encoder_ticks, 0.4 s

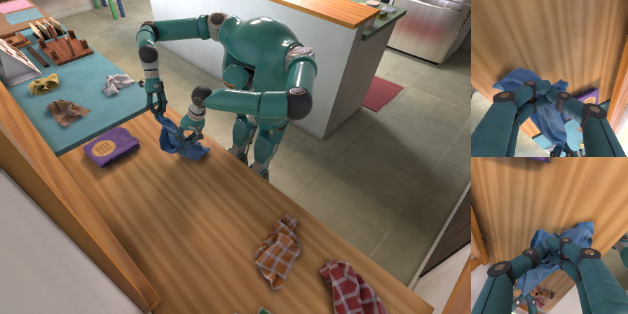R joints 74 61 -54 111 -95 76 45, 476 -129 1002, 23 31 -92, -90 -28 -32, 0, tips 0 -12 145, 12 3 146, -12 3 146. L joints 94 59 -79 104 -88 62 46, 499 90 1001, 23 -30 -93, 90 -30 32, 0, tips 0 4 142, 12 -6 145, -12 -5 144. Torso joints 486. Base. Camera 884 777 1761, -46 -49 -74, -72 69 0
2888,2747,1435,3310,966,2914,2554,0,0,-12,145,12,3,146,-12,3,146,3116,2720,1146,3235,1051,2754,2567,0,0,4,142,12,-6,145,-12,-5,144,486,0,0,2048

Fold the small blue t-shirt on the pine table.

2912,2763,1462,3322,980,2922,2573,1,0,16,128,12,-18,133,-12,-19,133,3142,2779,1155,3265,1077,2746,2587,0,0,-17,129,12,11,136,-12,12,135,487,0,0,2048
